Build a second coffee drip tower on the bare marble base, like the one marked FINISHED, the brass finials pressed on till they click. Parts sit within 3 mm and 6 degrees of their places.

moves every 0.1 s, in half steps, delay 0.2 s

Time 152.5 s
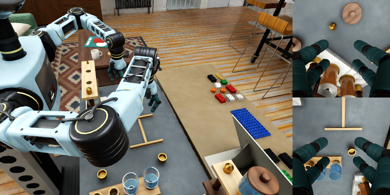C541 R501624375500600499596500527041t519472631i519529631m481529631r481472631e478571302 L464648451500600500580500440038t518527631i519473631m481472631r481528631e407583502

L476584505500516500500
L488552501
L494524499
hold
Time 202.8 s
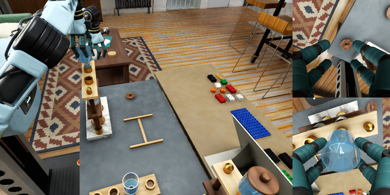C541 R436589423502600498501502600042t519470631i519528631m481528631r481471631e440546348 L434624482500600500570500428033t518525631i519475631m481475631r481524631e362585501

R498514497
R499514498
R499512498
R498510497
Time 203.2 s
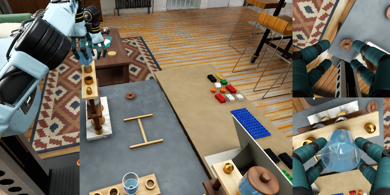C541 R436592423502600498501502600042t519470631i519528631m481528631r481471631e441547348 L434624482500600500570500428033t518525631i519475631m481475631r481524631e362585501

hold
hold
hold
Ri501489498m501489498r501512497
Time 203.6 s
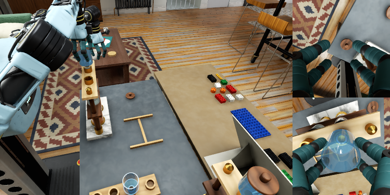C541 R436593423502600498501502600042t519470631i519529631m481528631r481471631e441547348 L434624482500600500570500428033t518525631i519475631m481475631r481524631e362585501

Rt500503500i500495499m500495499r500506499
Rt500499500i500501500m500501500r500499500
Rt500498500i500502500m500502500r500497500
Rt500496500i500504500m500504500r500496500
Rt500493500i500507500m500507500r500493500
Ri500507500m500508500
Rt500497500i500504500m500505500
